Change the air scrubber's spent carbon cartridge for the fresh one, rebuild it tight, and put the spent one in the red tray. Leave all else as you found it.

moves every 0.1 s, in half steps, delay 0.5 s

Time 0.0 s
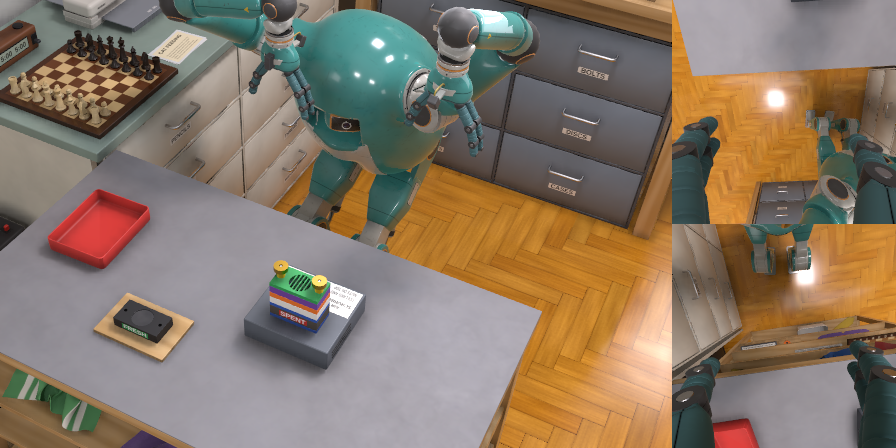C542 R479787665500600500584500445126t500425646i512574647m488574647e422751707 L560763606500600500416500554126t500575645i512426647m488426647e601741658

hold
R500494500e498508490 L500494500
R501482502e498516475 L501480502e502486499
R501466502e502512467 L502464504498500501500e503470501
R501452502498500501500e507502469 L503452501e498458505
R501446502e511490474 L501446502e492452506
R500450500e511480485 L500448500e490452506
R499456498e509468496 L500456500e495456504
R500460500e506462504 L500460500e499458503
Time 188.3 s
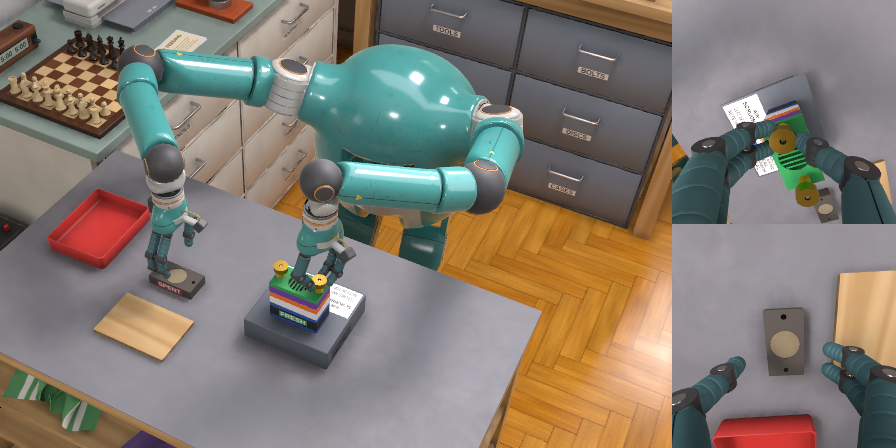C542 R431817573500600500455500411078t500452645i512547647m488547647e409755644 L501795536500600500413500452017t500518645i512484646m488484645e571755556

hold
Lt500502500i500498500m500498500
Li500498500m500497500
Li500498501m500497501
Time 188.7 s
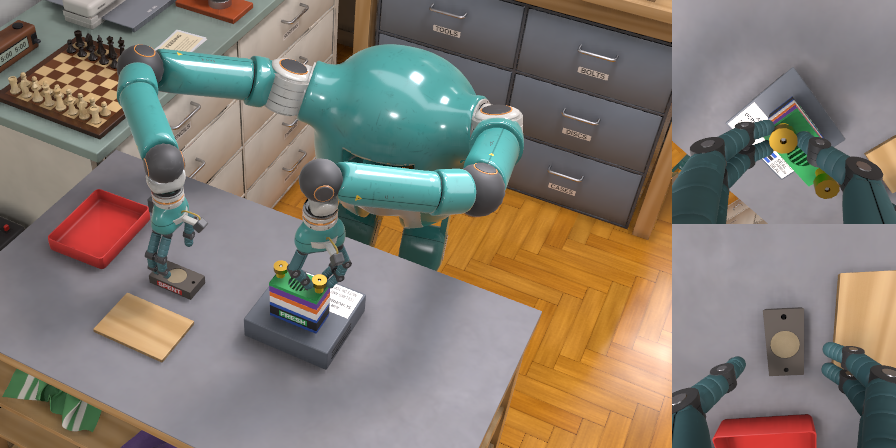C542 R431817573500600500455500411078t500452645i512547647m488547647e409755644 L501795537500600500408500462022t500521645i512482646m488482646e571755556

Lt500501500i500498501
hold
Li500499500
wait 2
L500500500500454500500e502488504
L500500500500406500500
L500500500498388501500
L500500500498388501500e503490503
L500500500500388500500
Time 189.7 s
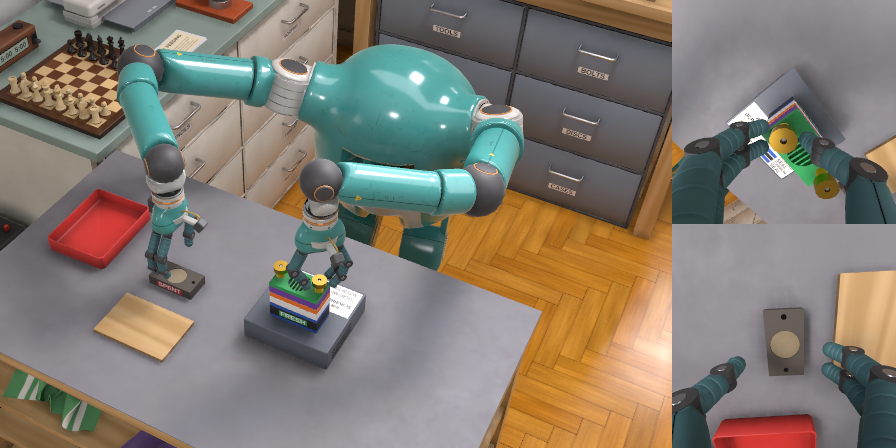C542 R431817573500600500455500411078t500452645i512547647m488547647e409755644 L501795537500600500408500462030t500524645i512477647m488477647e571755556

L500498500500386500500
L500500500500386500500e502490504
L500500500498386501500
L501500497498386501500e504486505
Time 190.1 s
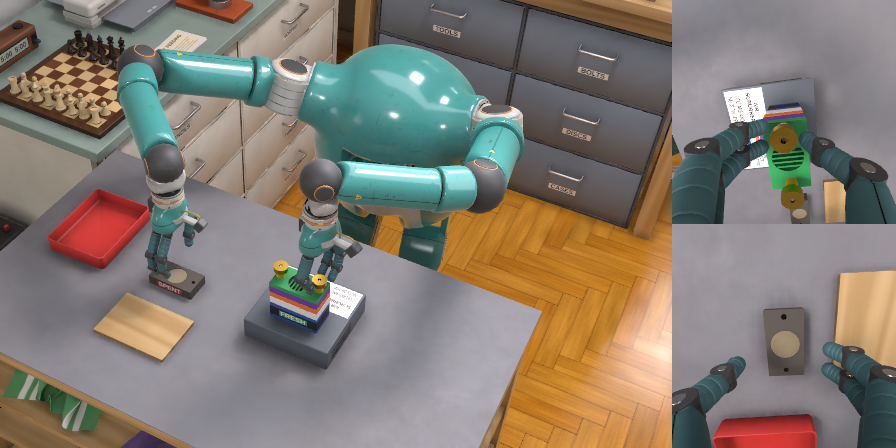C542 R431817573500600500455500410078t500452645i512547647m488547647e409755644 L501795537500600500449500414030t500524645i512477647m488477647e571754556

L500500500500388500500
L500500500500388500500
L500500500498386501500e502486506
L500500500498386501500
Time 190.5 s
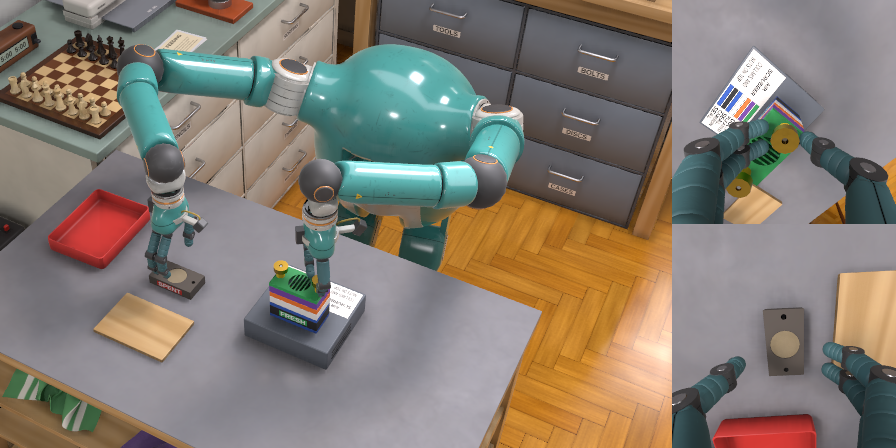C542 R431817573500600500455500411078t500452645i512547647m488547647e409755644 L501795537500600500539500408030t500524645i512477647m488477647e571751557

L500498500500388500500
L500500500500388500500e500488506
L500502500498388501500
L500500500498386501500e501482508
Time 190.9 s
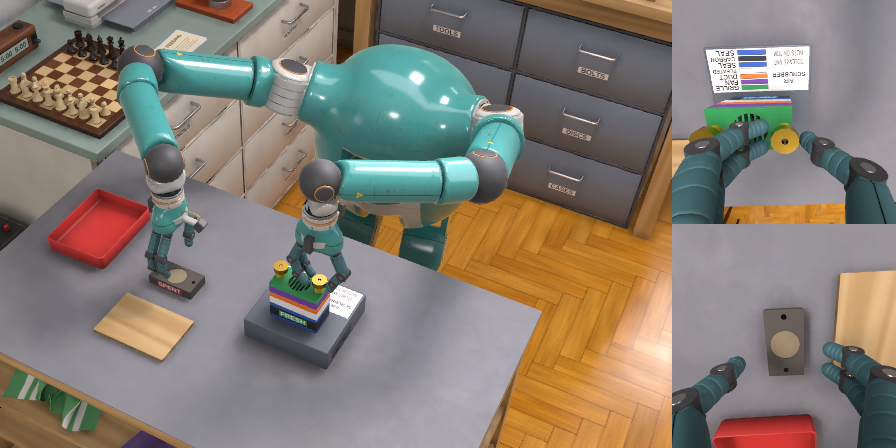C542 R431817573500600500455500410078t500452645i512547647m488547647e409755644 L501795536500600500595500468030t500524645i512477647m488477647e572749558

L500500500500386500500
L500498500500388500500
L500500500498388501500e499482509
L500500500498388501500
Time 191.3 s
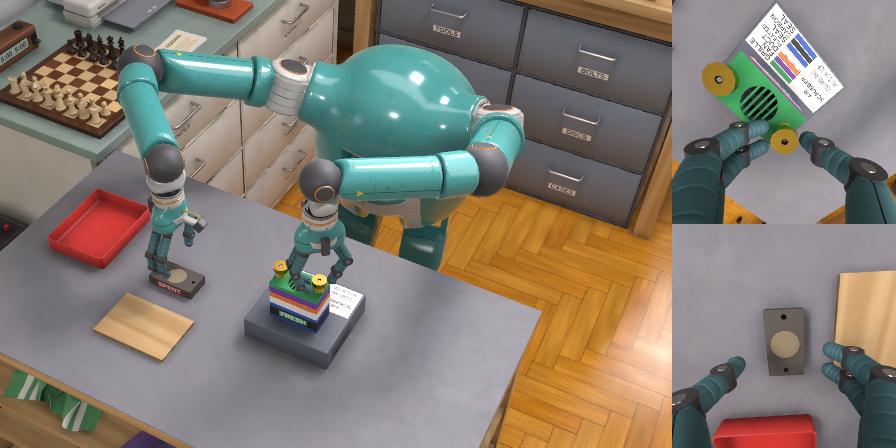C542 R431817573500600500455500411078t500452645i512547647m488547647e409755644 L501795536500600500588500548030t500524645i512477647m488477647e572746559

L500500500498386501500
L500500500498388501500e498482512
L500500500500388500500
L500500500500388500500
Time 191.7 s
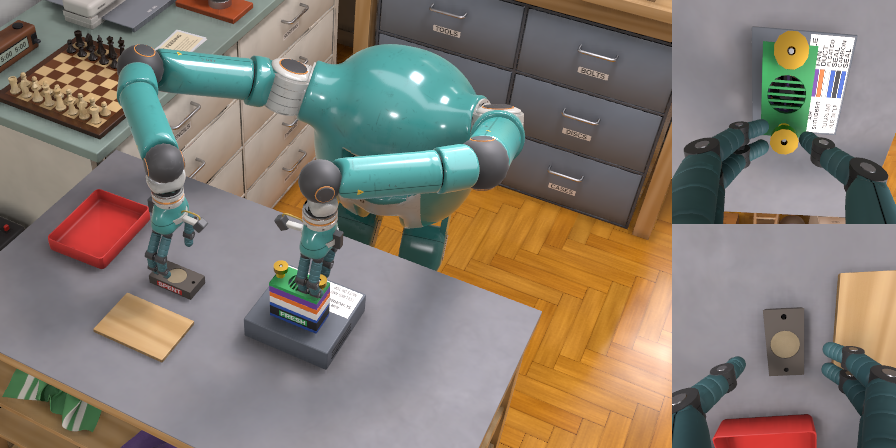C542 R431817573500600500455500411078t500452645i512547647m488547647e409755644 L501795536500600500534499594030t500524645i512477647m488477647e571744560

L500500500498386501500t500496500i500505500m500504500e496480512
L502500499498386501500t500490500m500510500
L500498500498394501500t500495500i500505500m500505500
L500500500500432500500t500501500i500505500m500505500
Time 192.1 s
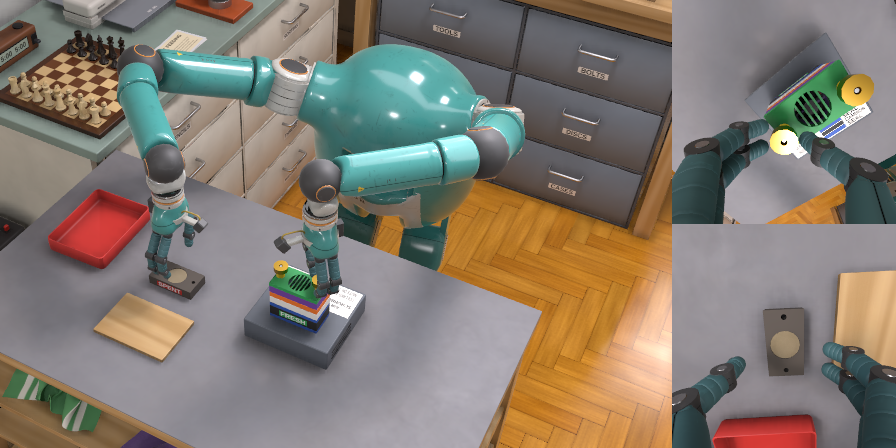C542 R431818573500600500455500410078t500452645i512547647m488547647e409755644 L501795536500600500444500583030t500524645i512477647m488477647e571739563

L501500497500482500500t500498499i500501499m500501499
L502502499500542500500t500491497i500505498m500505498e502502499
L500502500500590500500t500484495i500508497m500509497
L500500500502610499500t500481493i500511496m500512496
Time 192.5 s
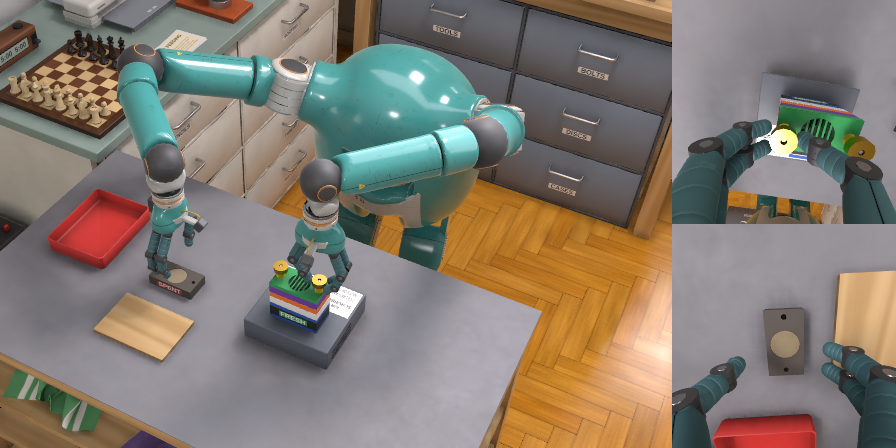C542 R431817573500600500455500411078t500452645i512547647m488547647e409755644 L501795537500600500401500516021t500519646i512481647m488483647e570736565

L502500499502614499500t500483493e504516488
L501500497500612500500i500511496
L501500497500612500500
L501500497500614500500e502516488
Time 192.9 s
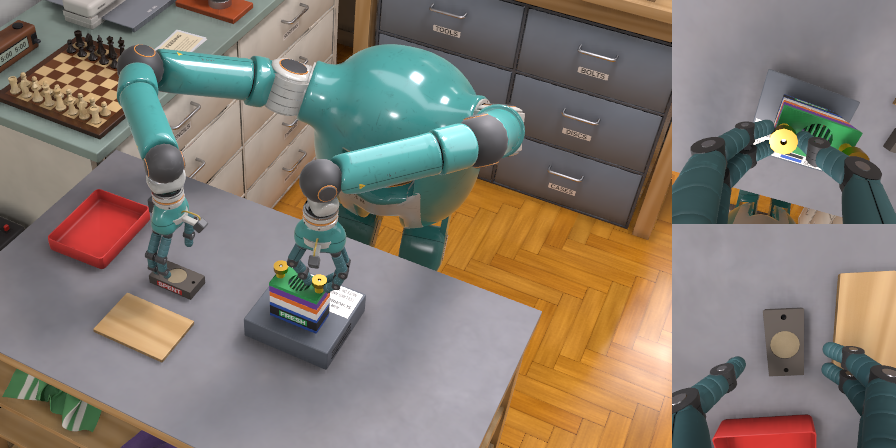C542 R431818573500600500455500411078t500452645i512547647m488547647e409755644 L501795537500600500407500537018t500519645i512483646m488484646e570737565

L501500497500614500500
L499500498502612499500e501514493
L499500498502612499500
L499500498500614500500
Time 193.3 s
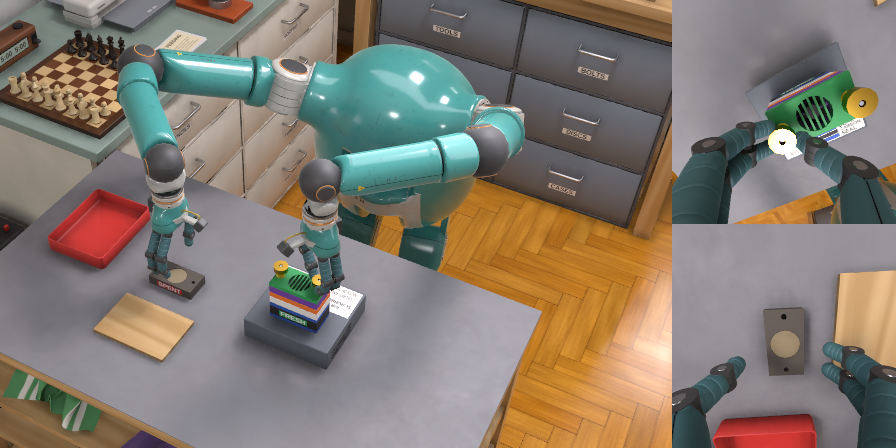C542 R431817573500600500455500411078t500452645i512547647m488547647e409755644 L501795537500600500455500589017t500518645i512483646m488484646e571739563

L499500498500614500500e500512494
L497500499502614499500
L497500499502614499500
L497500499502614499500e496512495
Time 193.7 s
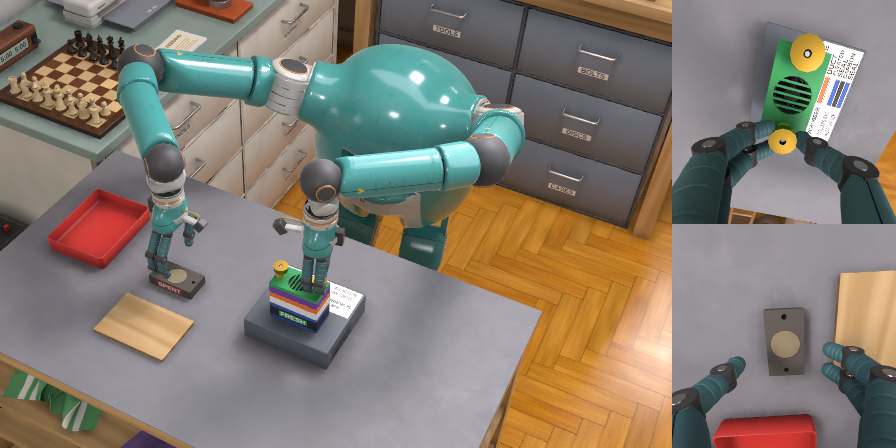C542 R431817573500600500455500410078t500452645i512547647m488547647e409755644 L502795537500600500536500593017t500518645i512483646m488484646e572743561

L497500499500612500500
L496500500500614500500
L496500502502614499500e499510498
L496500502502614499500
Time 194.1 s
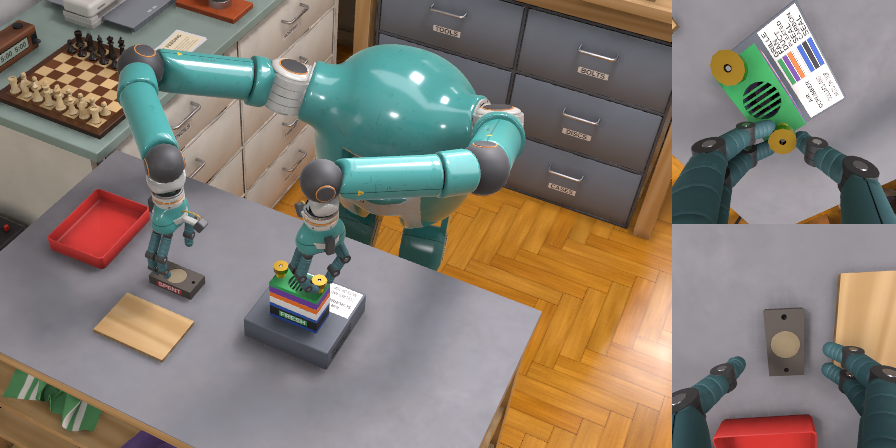C542 R431817573500600500455500410078t500452645i512547647m488547647e409755644 L502795537500600500594499535017t500518645i512483646m488485646e572746559

L496500502502614499500
L496500502502612499500e499510498
L499500503500614500500
L499500503500614500500
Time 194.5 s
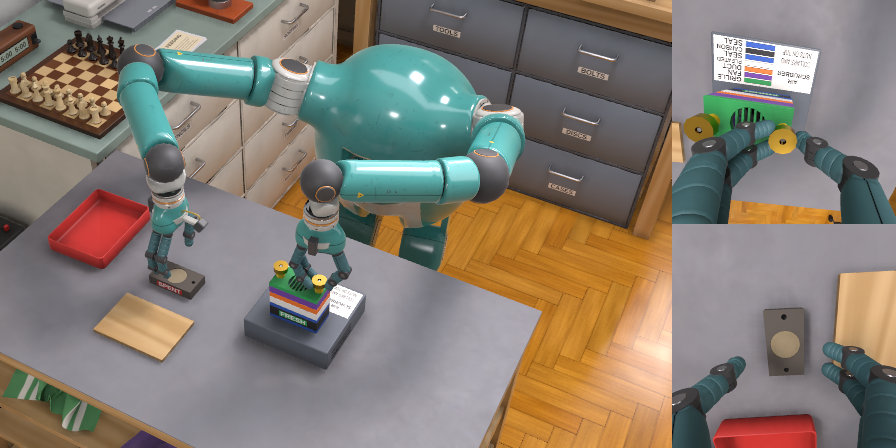C542 R431817573500600500455500411078t500452645i512547647m488547647e409755644 L502795536500600500589500454017t500518645i512483646m488485646e572749558

L499500503502614499500e497510497
L499500503502612499500
L499500503502614499500
L499500503500614500500e499504498
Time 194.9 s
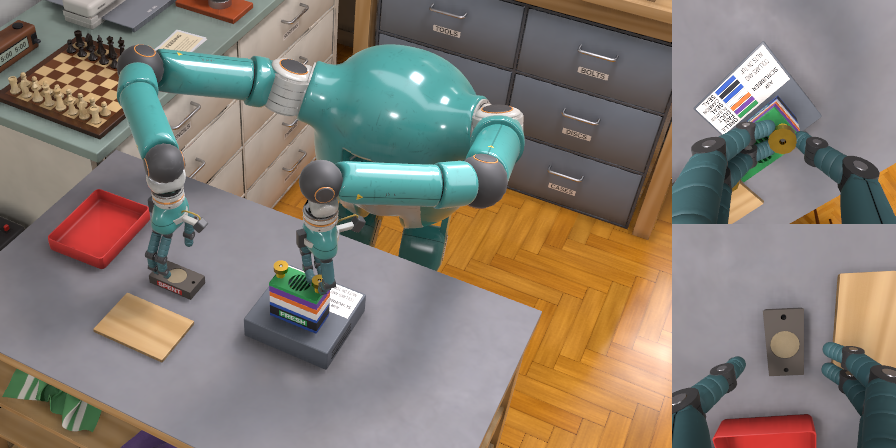C542 R431817573500600500455500411078t500452645i512547647m488547647e409755644 L502795536500600500516500401017t500518645i512483646m488485646e571752557

L501500502500606500500t500487495i500507498m500509497
L501500502500568500500t500496499i500503499m500503499
Lt500501500i500499500m500499500
Lt500502500i500498500m500498500
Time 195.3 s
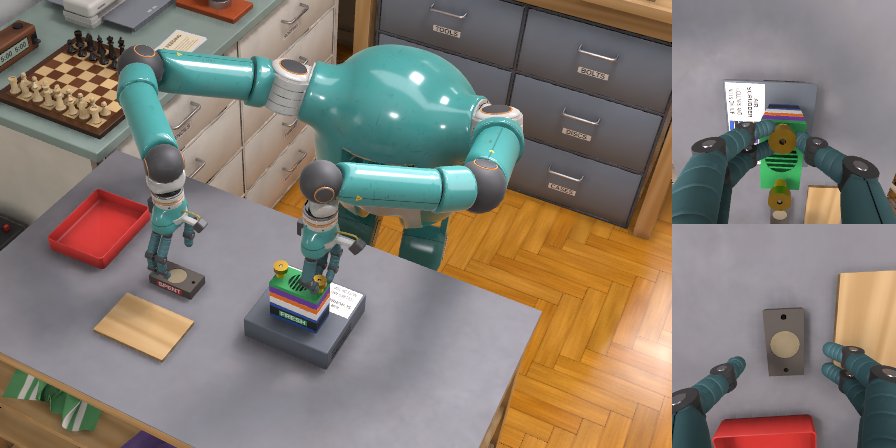C542 R431817573500600500455500411078t500452645i512547647m488547647e409755644 L501795536500600500438500422017t500518645i512483646m488485646e571755556

Lt500503500i500497500m500497500
Lt500504500i500496500m500496500
Lt500504500i500495500m500494500
Li500497500
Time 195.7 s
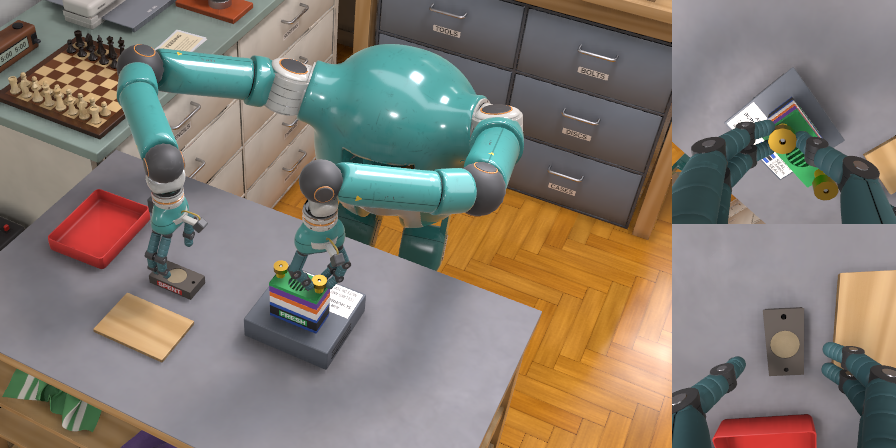C542 R431817573500600500455500411078t500452645i512547647m488547647e409755644 L501795536500600500407500462019t500519646i512482646m488484646e571755556

Lm500497500
hold
hold
hold
L500500500500454500500
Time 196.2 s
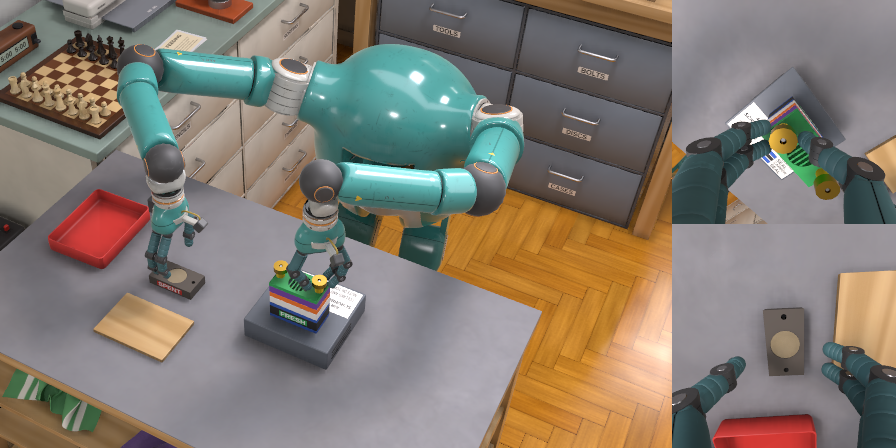C542 R431817573500600500455500411078t500452645i512547647m488547647e409755644 L501795537500600500407500462029t500524646i512478646m488478646e571755556

L500500500500408500500
L500500500500388500500e502488504
L500500500498388501500
L500498500498388501500
L500500500500388500500e500488504
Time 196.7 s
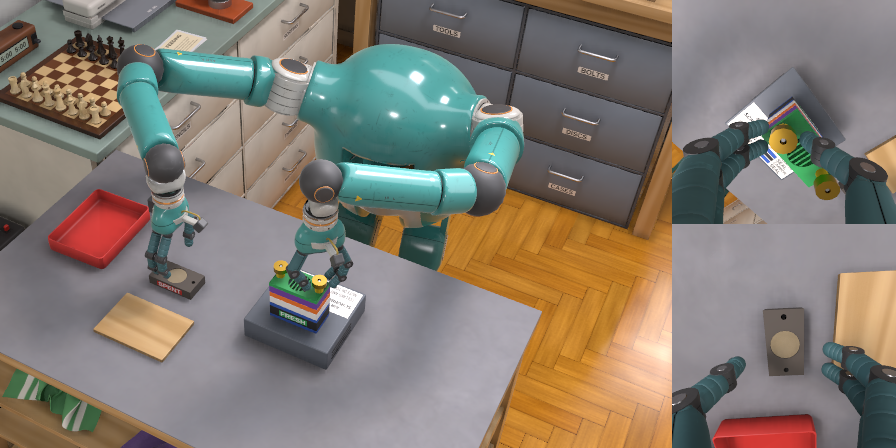C542 R431817573500600500455500410078t500452645i512547647m488547647e409755644 L501796536500600500413500451031t500525646i512477646m488477647e571755556

L500500500500388500500
L500500500498386501500
L500498500498386501500e502488504
L500500500500388500500
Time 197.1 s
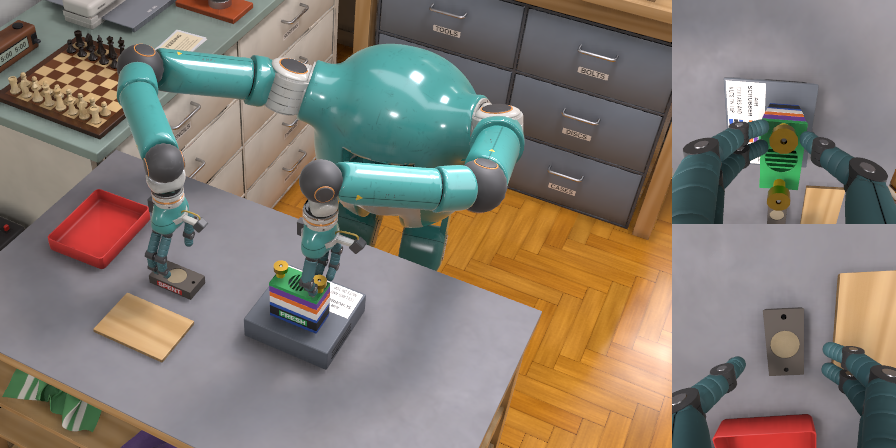C542 R431817573500600500455500411078t500452645i512547647m488547647e409755644 L501796537500600500477500403031t500525646i512477646m488477647e571753556

L500500500500386500500e500486506
L500502500500388500500
L500498500498386501500
L500500500498386501500e500484506
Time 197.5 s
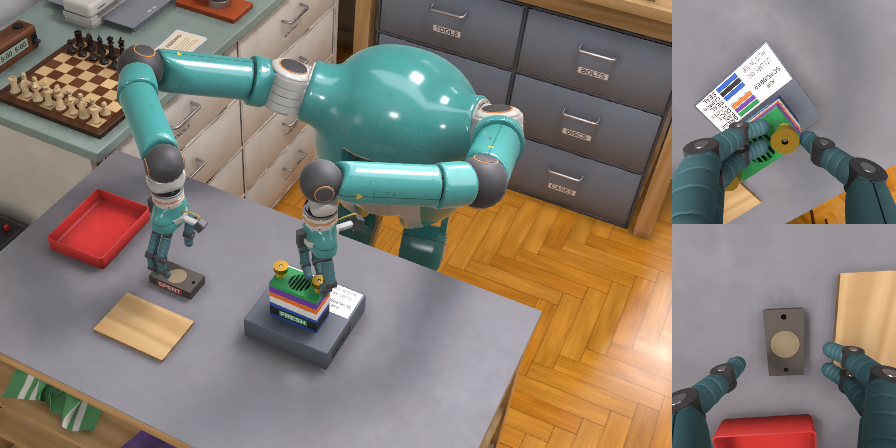C542 R431817573500600500455500410078t500452645i512547647m488547647e409755644 L501796537500600500548500412031t500525646i512477646m488477647e572752557

L500500500500388500500
L500498500500388500500
L500500500498388501500e500486506
L500500500498386501500
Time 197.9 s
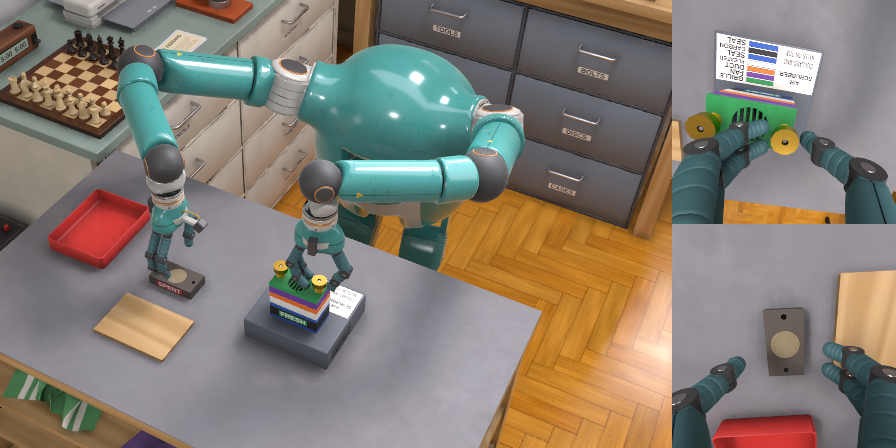C542 R431817573500600500455500410078t500452645i512547647m488547647e409755644 L501796537500600500597500477031t500525646i512477646m488477647e572749558

L500500500498386501500e501484508
L500502500500388500500
L500500500500388500500e498484510
L500500500498388501500
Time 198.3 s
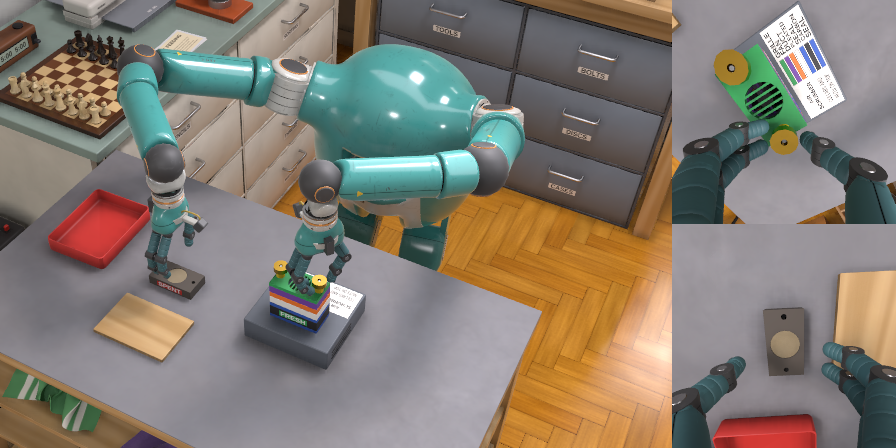C542 R431817573500600500455500411078t500452645i512547647m488547647e409755644 L501796536500600500576500565031t500525646i512477646m488477647e572745560

L500498500498388501500
L500500500498388501500e498482512
L500500500498388501500
L500500500498386501500t500495500i500503500m500504500e496480512
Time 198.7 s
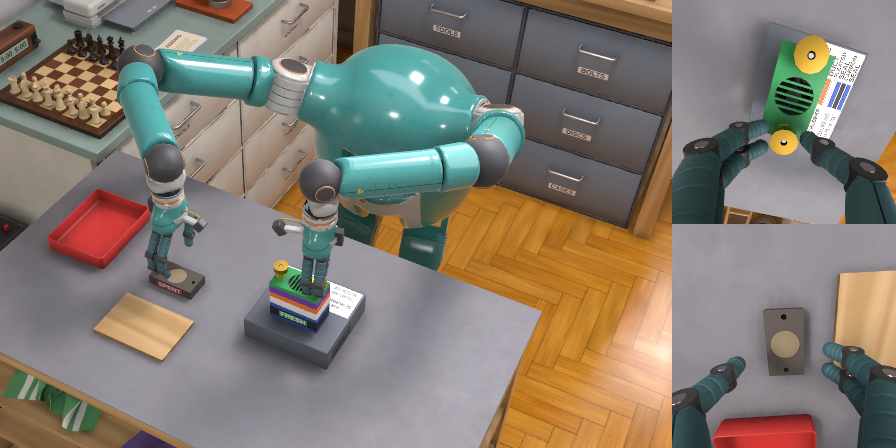C542 R431818573500600500455500411078t500452645i512547647m488547647e409755644 L501796537501600501503499600031t500525646i512477646m488477647e571742561

L502500499500386500500t500494500i500510500m500510500
L500500500500394500500m500510500
L500500500500434500500t500497500i500504500m500505500e496488510
L500500500500484500500t500495498m500501499
